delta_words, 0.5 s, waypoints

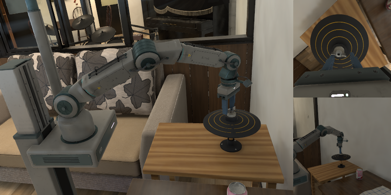R 297 575 1017, 0 100 0, -71 0 -71, 50. Base. Camera 1519, -5 42 90, 99 12 0

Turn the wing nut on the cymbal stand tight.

R left 13 down 1 near 40 cw 12 open 1 B500500500
